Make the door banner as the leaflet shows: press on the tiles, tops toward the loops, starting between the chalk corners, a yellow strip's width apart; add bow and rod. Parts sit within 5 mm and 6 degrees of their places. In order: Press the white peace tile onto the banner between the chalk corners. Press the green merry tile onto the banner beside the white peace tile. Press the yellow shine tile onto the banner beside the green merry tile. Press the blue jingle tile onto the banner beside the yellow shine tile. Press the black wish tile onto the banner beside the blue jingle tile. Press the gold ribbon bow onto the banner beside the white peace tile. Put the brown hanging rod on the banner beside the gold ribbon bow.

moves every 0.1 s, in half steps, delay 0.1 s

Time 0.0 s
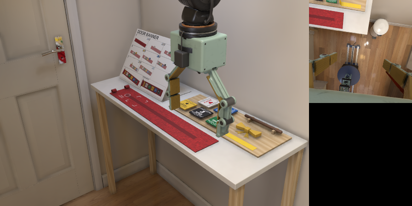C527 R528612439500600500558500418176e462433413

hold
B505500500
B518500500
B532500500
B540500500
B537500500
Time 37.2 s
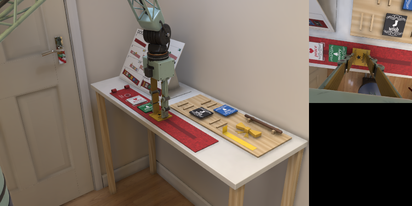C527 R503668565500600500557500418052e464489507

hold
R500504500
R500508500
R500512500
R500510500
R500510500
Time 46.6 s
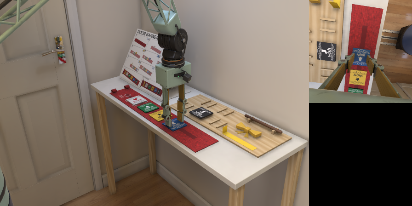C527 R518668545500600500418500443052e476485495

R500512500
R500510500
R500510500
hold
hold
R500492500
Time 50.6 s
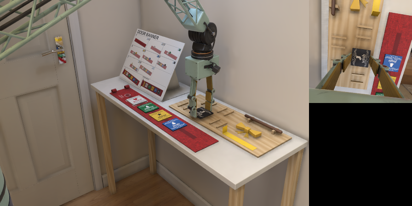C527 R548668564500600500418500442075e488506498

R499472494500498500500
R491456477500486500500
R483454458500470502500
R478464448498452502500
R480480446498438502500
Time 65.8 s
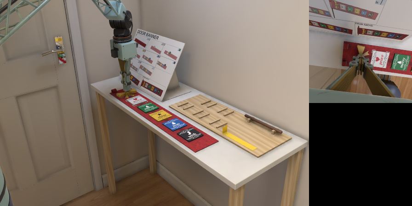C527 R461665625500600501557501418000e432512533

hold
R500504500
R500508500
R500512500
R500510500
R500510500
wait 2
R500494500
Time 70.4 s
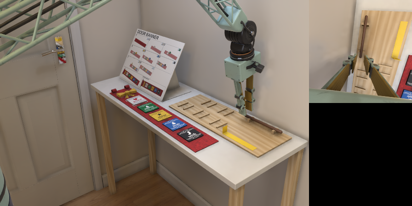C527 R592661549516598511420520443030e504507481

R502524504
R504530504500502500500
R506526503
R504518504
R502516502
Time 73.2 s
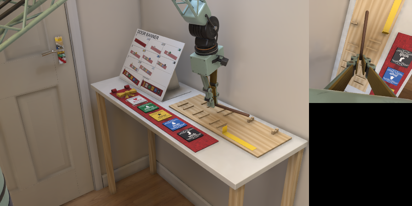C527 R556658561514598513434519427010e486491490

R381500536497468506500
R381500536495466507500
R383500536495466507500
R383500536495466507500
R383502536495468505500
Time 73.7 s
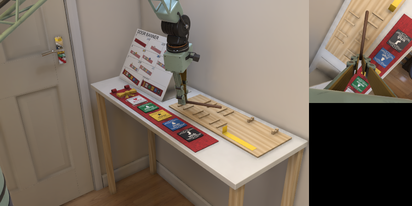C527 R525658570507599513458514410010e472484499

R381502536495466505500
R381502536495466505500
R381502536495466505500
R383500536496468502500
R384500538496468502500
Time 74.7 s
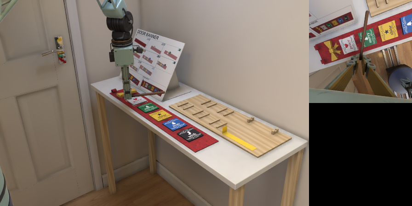C527 R463658588500600505517505402010e436480517

R383500534496468500500
R383500534496468500500
R383500536496468500500
R381500536498470500500
R381506536498478500500
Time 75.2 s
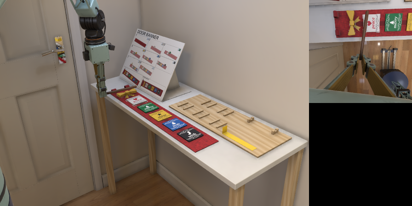C527 R432658597500600501545501411010e415482524

R387516534500484502500
R401538532500490502500
R420558526
R454556516
R482544504
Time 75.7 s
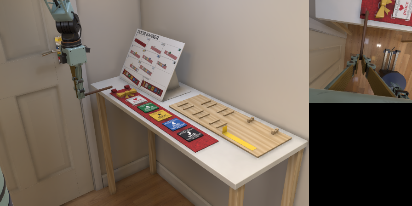C527 R405665606501600499557498418010e397490531

R498522500
hold
hold
hold
hold
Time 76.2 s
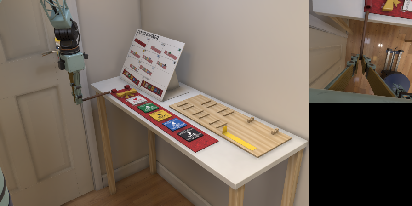C527 R402671606500600500557500418010e396494533

hold
hold
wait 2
R506500503
R511500505
R517500510
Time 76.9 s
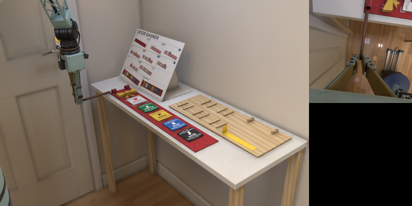C527 R403671607500600500557500418010e397494533

R520500514
R522500516
R520500512
R518500512
R513500509
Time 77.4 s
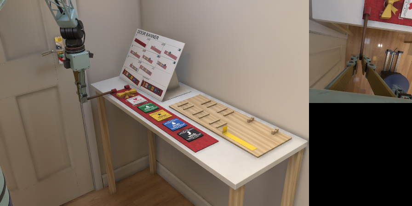C527 R408671610500600500557500418010e400496534

hold
R502500502
R500500500
hold
hold
hold
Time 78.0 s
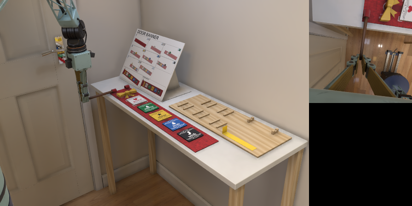C527 R409671611500600500557500418010e401497534

hold
R504500504
R511500509
R522500516
R533500520
R539500526
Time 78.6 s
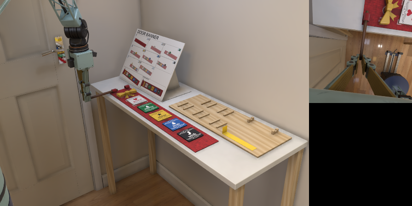C527 R413671613500600500557500418010e402498535

R544500529
R540500528
R535502524
R526502519
R518500512
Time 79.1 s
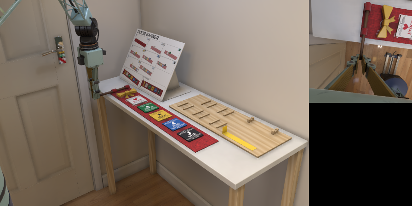C527 R423671620500600500557500418010e409504536

hold
R502500502
hold
hold
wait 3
R504498504
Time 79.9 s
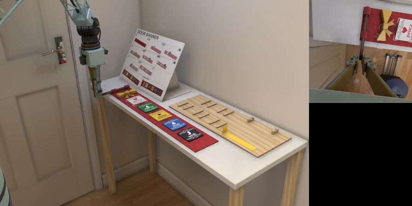C527 R424671621500600500557500418010e410505536

R511498509
R522500516498500502500
R529502521
R533502522
R533500522
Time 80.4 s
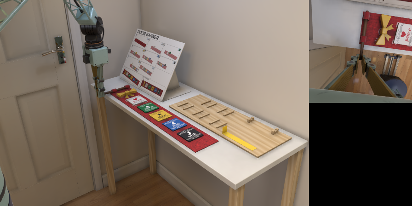C527 R428671624499600499557500418010e412509537

R526500517
R518502512
hold
R502498502
R500498500502500498500
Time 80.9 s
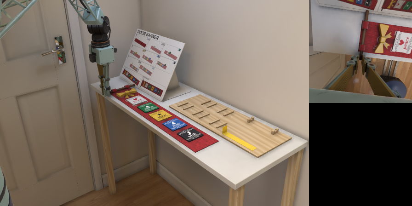C527 R434671628499600499557500418010e416513538

hold
hold
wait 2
R500500500500500500516
hold
hold
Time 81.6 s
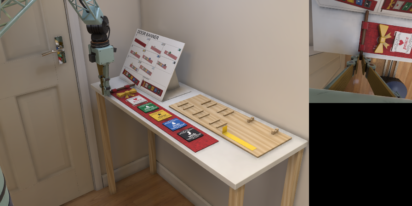C527 R434671628500600500557500418010e415512538

hold
hold
hold
R500498500
R500486500
R500470500
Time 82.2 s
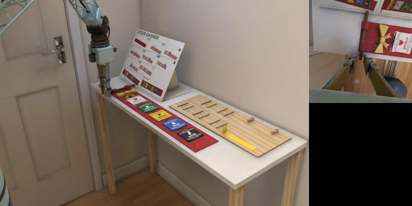C527 R434671628500600500557500418026e416512538

R496444498
R489422493498500500540
R476406483498500500540
R460404472498500500540
R450414466498500500540
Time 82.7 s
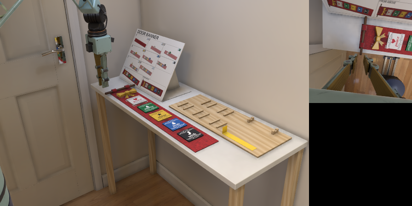C527 R431655626500600501557501418028e413499533

R445428462498500500531
R456452469
R471470479
R487488491
hold
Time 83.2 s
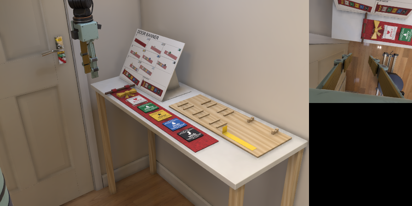C527 R420639618501600502557501418070e406481525

hold
hold
hold
hold
hold
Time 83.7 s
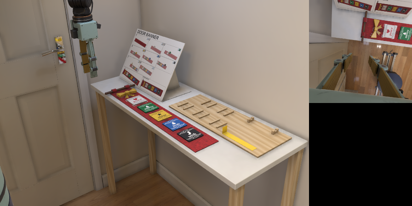C527 R419638618500600500557500418070e406482526

hold
hold
hold
hold
hold
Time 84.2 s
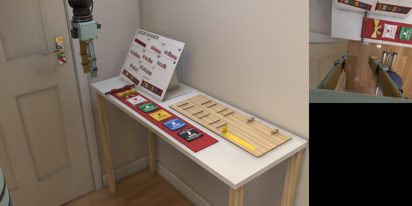C527 R419638618500600500557500418070e406482526

hold
hold
hold
hold
hold
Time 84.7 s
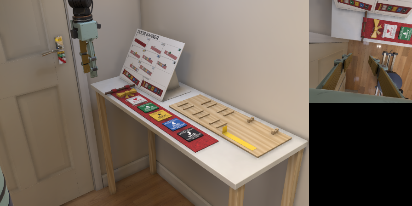C527 R419638618500600500557500418070e406482526

done
